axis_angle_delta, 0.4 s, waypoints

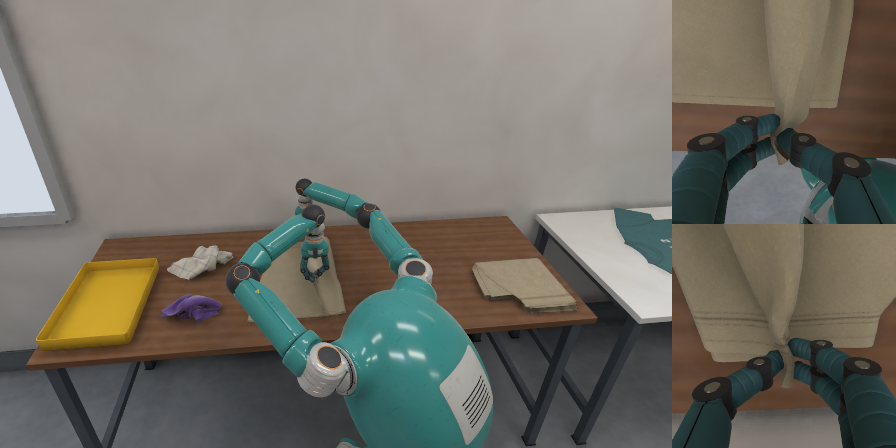R 703 -377 871, 9 -10 -99, 72 69 -1, 1, tips 0 -7 146, 12 11 146, -12 12 147. L 396 -82 965, 0 -1 -100, -71 -70 1, 0, tips 0 2 144, 12 -11 146, -12 -12 147. Base. Camera -380 789 1877, 53 -67 -52, -78 -62 0

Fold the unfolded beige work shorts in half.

right position: -0.1 -0.2 0.1; rotation: 0.54 -0.84 -0.05 0.2; gripper: 0.0; thumb: 0.0 2.7 -1.7; index: 0.0 -2.0 -1.0; middle: 0.0 -2.2 -1.0
left position: -0.2 -0.1 0.1; rotation: 0.69 -0.72 0.02 0.2; thumb: 0.0 -2.1 -1.4; index: 0.0 1.9 -0.9; middle: 0.0 2.0 -1.0
base: 0.1 0.1 0.0
